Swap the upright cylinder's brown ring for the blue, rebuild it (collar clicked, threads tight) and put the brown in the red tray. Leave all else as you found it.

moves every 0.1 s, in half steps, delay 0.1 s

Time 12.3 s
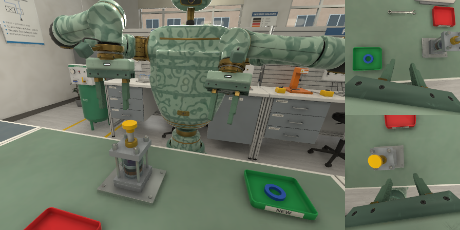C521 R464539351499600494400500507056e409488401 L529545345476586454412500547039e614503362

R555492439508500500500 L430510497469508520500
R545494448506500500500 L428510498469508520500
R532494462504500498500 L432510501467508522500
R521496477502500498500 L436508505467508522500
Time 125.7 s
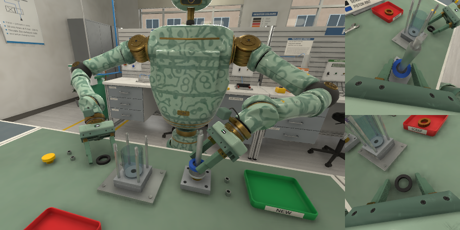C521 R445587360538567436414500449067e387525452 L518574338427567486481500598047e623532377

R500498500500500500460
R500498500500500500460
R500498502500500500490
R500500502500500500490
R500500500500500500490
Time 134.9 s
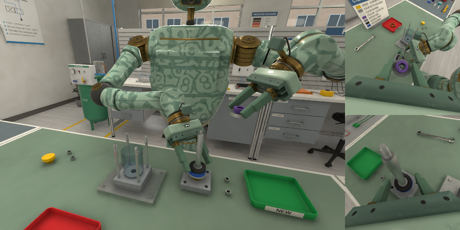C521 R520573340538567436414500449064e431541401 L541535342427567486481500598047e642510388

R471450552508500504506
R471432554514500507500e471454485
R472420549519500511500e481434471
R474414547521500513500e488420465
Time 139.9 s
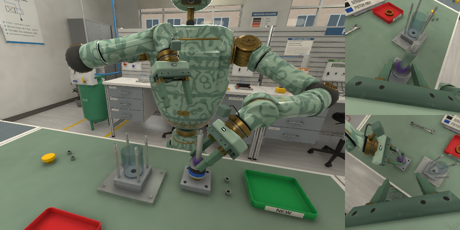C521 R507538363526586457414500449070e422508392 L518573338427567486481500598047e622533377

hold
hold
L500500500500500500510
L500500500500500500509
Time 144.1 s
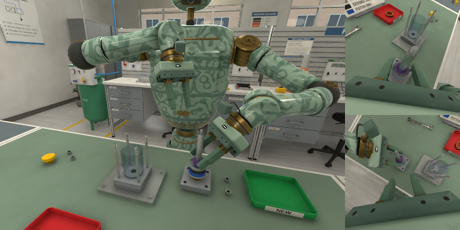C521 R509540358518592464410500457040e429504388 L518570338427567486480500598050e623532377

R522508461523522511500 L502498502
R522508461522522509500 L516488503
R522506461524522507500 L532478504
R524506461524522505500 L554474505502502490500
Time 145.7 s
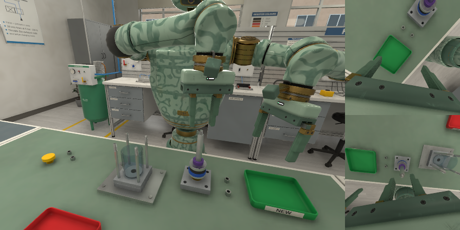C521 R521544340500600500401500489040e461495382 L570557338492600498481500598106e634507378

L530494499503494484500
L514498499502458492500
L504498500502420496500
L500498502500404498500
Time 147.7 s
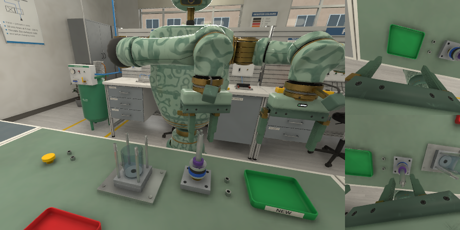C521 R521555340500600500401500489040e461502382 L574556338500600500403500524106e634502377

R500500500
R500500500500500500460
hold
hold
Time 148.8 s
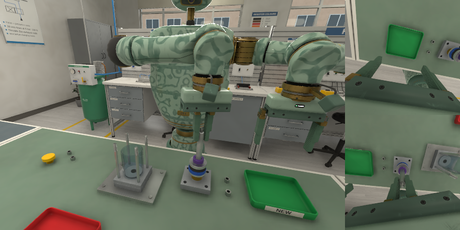C521 R521552340500600500401500489015e461499382 L571558337500600500403500524106e631503374

R472414501e476454503 L414530504
R450416500 L408532505
R432424501 L406532505
R416436502500502500500 L406532505
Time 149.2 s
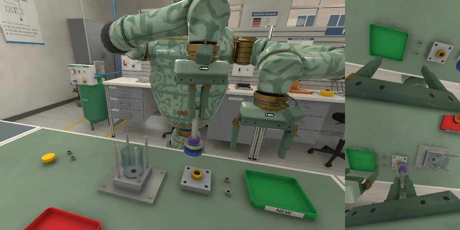C521 R513535340500600500401500489015e453489382 L553564338500600501403500524106e616506364

R406444501 L408532505
R402450501 L408532505
R404452501 L412528504
R404454501 L420526504
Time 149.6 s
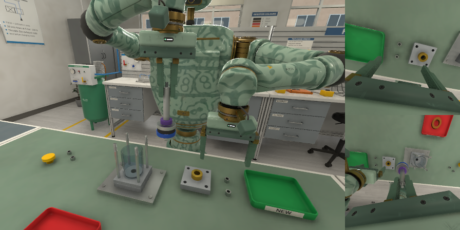C521 R493524340500600500401500490015e437482387 L533572338501600501403500524106e599511357

R416476502e443498523 L438522505
R434510501 L458514504498502502500
R458542500 L478506501
R482562501
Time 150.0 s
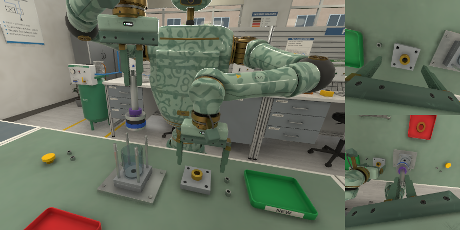C521 R477522339500600500401500490015e427485390 L520576338500600500403500525106e590513355

R496562502
R500544502
R500524502
hold
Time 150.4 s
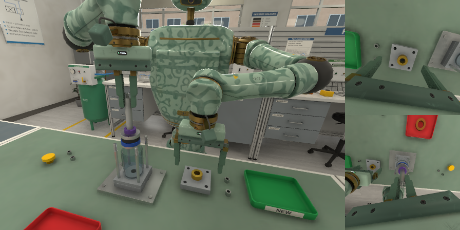C521 R475534339500600500401500490015e425492390 L520576338500600500403500525106e590513355

hold
R500496502
hold
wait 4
R502504502 L500516502
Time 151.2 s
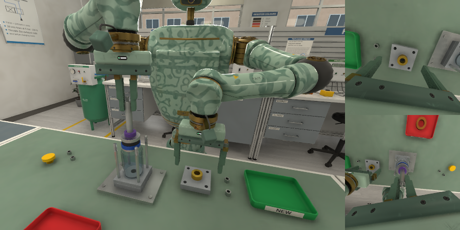C521 R475535339500600500400500490015e425492390 L520576338500600500403500525106e590514355

R502510502 L500534502500498500500
R500512502 L500546502
R500510502 L500546502
L500538502
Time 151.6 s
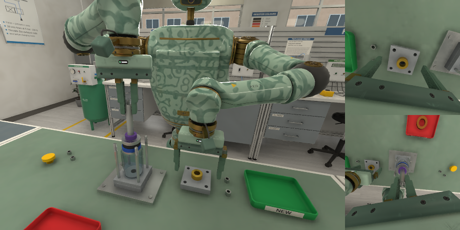C521 R476537339500600500400500490015e425494390 L520584338500600500403500524106e589519357

L500524500
L500510500
hold
hold
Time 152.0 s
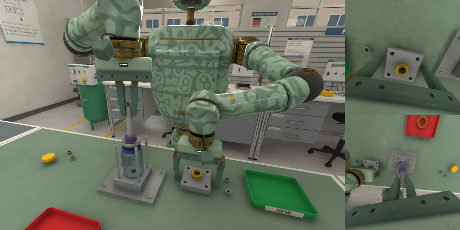C521 R476538339500600500400500490015e425495390 L520589338500600500403500524106e588521357

L500498502500500500460
L500498502500500500460
L500498502500500500460
L500498502500500500460
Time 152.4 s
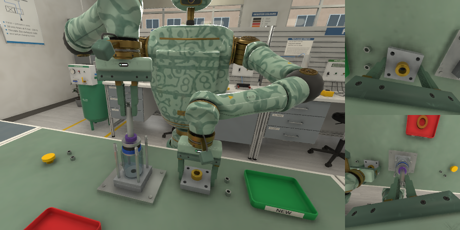C521 R476538339500600500400500490015e425495390 L520589338500600500403500524079e588521357

L502496502500500500490
L502484502500500500490
L502466500500500500490
L510442496
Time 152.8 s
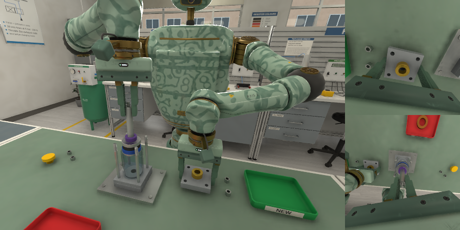C521 R476538339500600500400500490015e425495390 L520586338500600500403500524079e589519357

L518422493
L530412491
L537410488
L539410486
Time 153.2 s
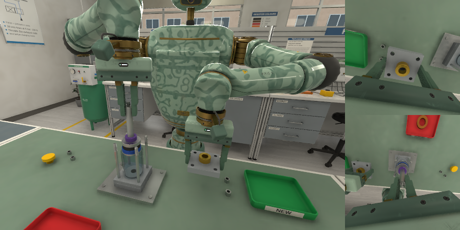C521 R476538339500600500400500490015e425495390 L526568336500600500403500524079e595508356

L539412486
L535420486
L531430488
L524448493
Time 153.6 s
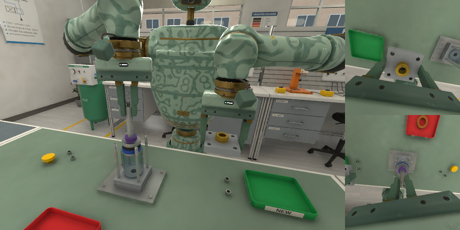C521 R476538339500600500400500490015e425495390 L534552333499600500403499524079e602498357

L514468497
L506484500
hold
hold
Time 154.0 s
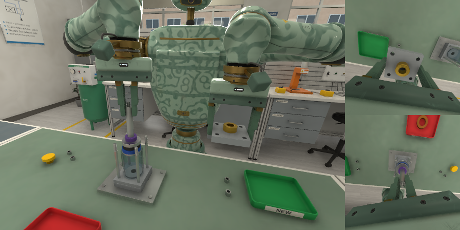C521 R476538339500600500400500490015e425495390 L536548333500600500403500524079e603495357

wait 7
R500496504
hold
R500496502
hold
hold
R500502504
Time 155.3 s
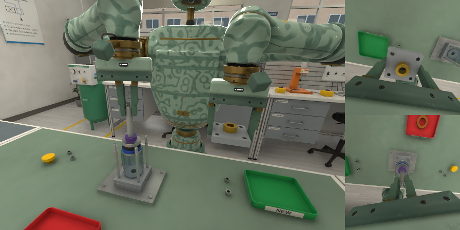C521 R476538339500600500400500490015e425494390 L536548333500600500403500524079e603495357

R500506504
hold
R500498502
R500496502500498500500
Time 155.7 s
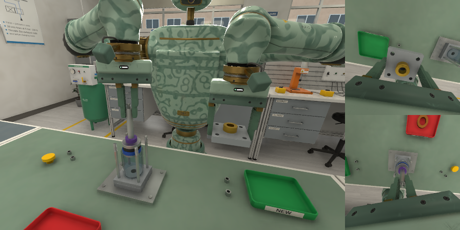C521 R476539340500600500400500490015e425495390 L536548333500600500403500524079e603495357

hold
hold
R500510502e500516500
R500520502
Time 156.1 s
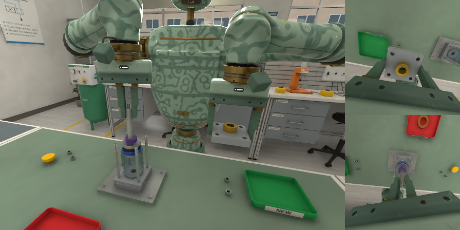C521 R476539340500600500401500489015e425497390 L536548333500600500403500524079e603495357

R500522502
R500514502
R500506504 L500496502
hold
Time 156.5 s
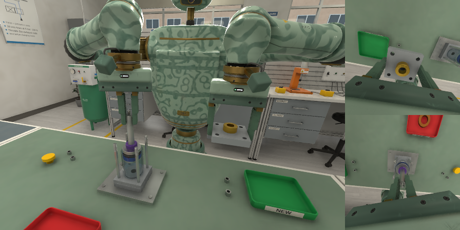C521 R476544340500600500401500489015e424500390 L536548333500600500403500524079e603495357

hold
R500496502
R500498502
R500510502
R500522502
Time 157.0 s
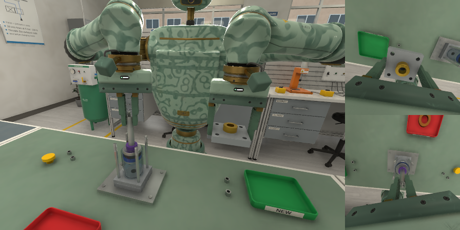C521 R476545340500600500401500489015e424501390 L536548333500600500403500524079e603495357

R500528502
R500528502
R500522502
R500518502
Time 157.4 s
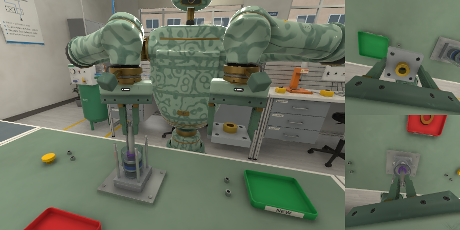C521 R476552339500600500401500489015e424505391 L536548333500600500403500524079e603495357

R500514504
R500510504
R500504504
hold
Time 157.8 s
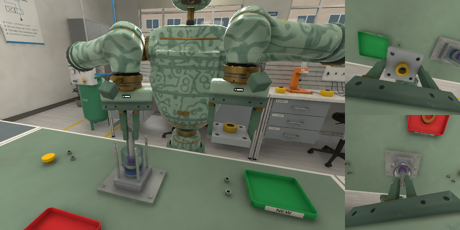C521 R476554340500600499401500489015e424507391 L536548333500600500403500524079e603495357

hold
R500502502502500500515
hold
L500496500
R500494502
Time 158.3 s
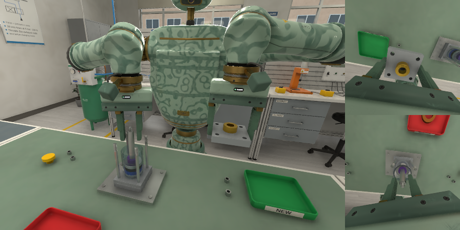C521 R476555340500600500401500489030e424507391 L536548333500600500403500524079e603495357

R500480502
R500462502 L496496502
R496440502 L482494505
R490428504 L460490506
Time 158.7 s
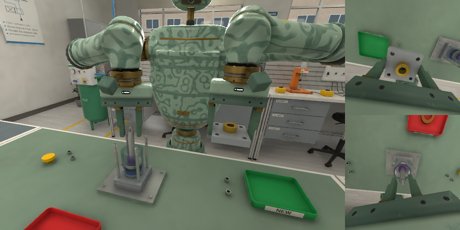C521 R476549340500600500401500489030e424501391 L535547333500600500403500524079e602495357

R473448513500502500500 L430484509e439494485
R453482522500502500497e461496524 L404480511498500498500e413490482
R433518529500502500500e446524535 L392478511
R421544532500504500500 L390478511
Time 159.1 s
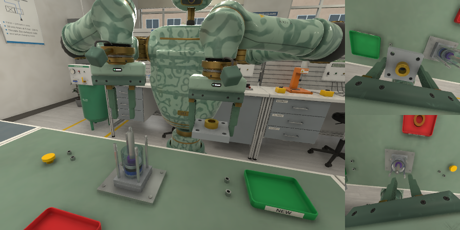C521 R468541343500600499400500490027e416499395 L518545334501600500403501524079e584493353

R420554534502504500500 L393478513
R420556536502504500500 L395478513
R420556536500504500500 L392478511
R420556534 L394480511
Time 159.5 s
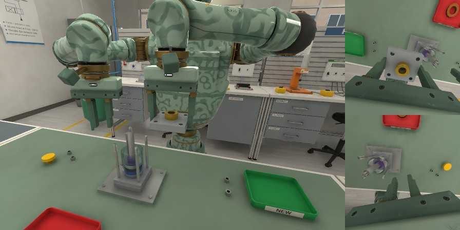C521 R450553349500600500400500494027e403508407 L495541336501600500403501524079e560489355

R418556534500504500500 L406486511
R420556534e465538562 L424496510
R420554534500504500500 L454510506
R422554534 L480520501
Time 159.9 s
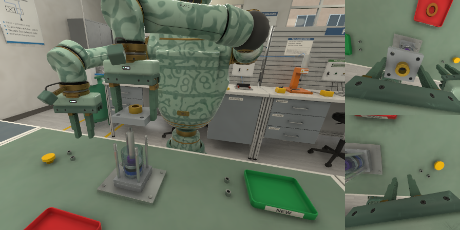C521 R432566356501600500400501496027e395515421 L476539338501600500403501524079e543490362

R431556531500502502500 L496514500
R445554525500502502500
R467544516
R486530507500502500500
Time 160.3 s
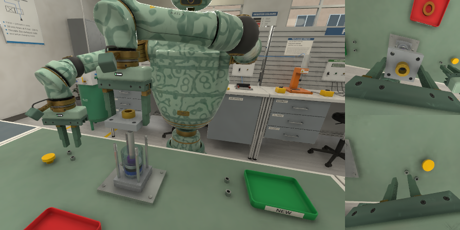C521 R418578362500600500400500498027e391520429 L475542337501600500403501524079e542491362

R498514502
R502504500
hold
hold
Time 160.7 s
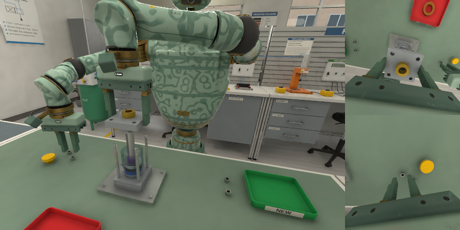C521 R418581362500600500400500498027e392521430 L475542337501600500403501524079e542491362

hold
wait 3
L500508502
L498518502500498502500
L498522502
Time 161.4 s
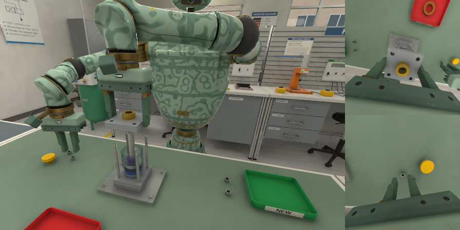C521 R418581362500600500400500498027e392521430 L475544337500600500403500524079e542492362

L500520502
R500498502 L502516502
L502510502
L500504502
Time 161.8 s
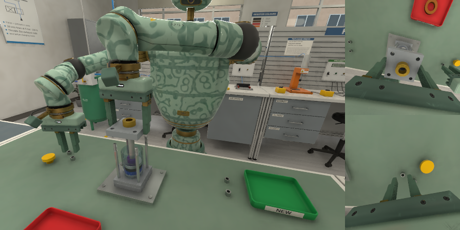C521 R418581362500600500400500498027e392521430 L475549338500600500403500523079e543495361

hold
hold
L500514502
L500530502
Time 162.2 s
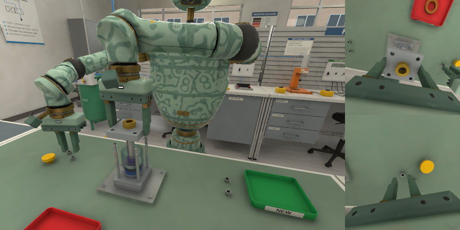C521 R418581362500600500400500498027e392521430 L475550338500600500403500523079e543496361

L500532500
L500520500
L500508502
hold
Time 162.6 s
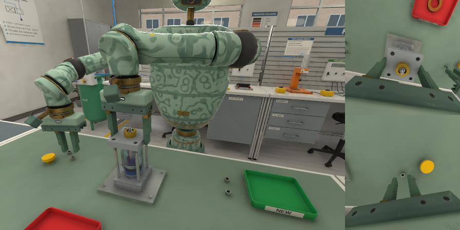C521 R418581362500600500400500498027e392521430 L475556337500600500403500524079e543499361

hold
L500506502
L500518502
L500524500
L500524500
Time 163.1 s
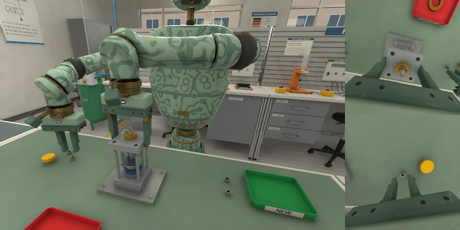C521 R418581362500600500400500498027e392521430 L475559337500600500403500523079e543501361

L500518502
L500512502
hold
L500502502
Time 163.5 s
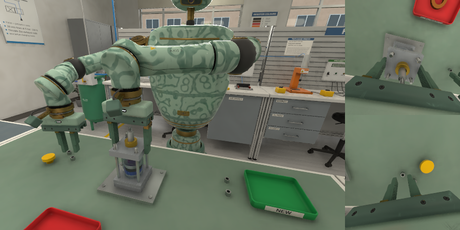C521 R418581362500600500400500498027e392521430 L475562337500600500403500524079e543503361

hold
hold
R498520500500504500500 L500504502502500500524
R498540498500508500500
R500542498
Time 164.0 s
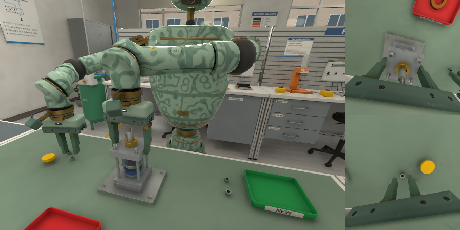C521 R417585362500600500400500501027e392523430 L475563338500600500403500524104e543503361

R500532500 L500496500
R500516502 L502480500
R502504502500500500473 L502462502
L502440502
